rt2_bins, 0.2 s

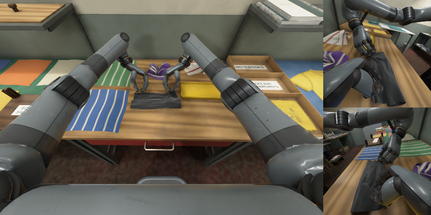R 571 -52 834, -71 0 -71, 16 97 -16, 12, tips 17 32 124, 25 60 125, 6 61 125, -14 61 121. L 570 114 834, -72 0 -69, -15 97 16, 11, tips 17 -33 124, 25 -61 125, 6 -60 125, -14 -60 121. Base. Head 0 55. Camera 122 0 1305, 57 0 -82, 0 -100 0

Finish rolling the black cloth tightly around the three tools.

0 132 128 129 125 125 125 217 128 128 128 128 130 128 128 129 128 128 128 128 132 129 129 133 125 131 218 128 129 128 128 128 128 128 127 128 128 128 128 128 128 128 128 128
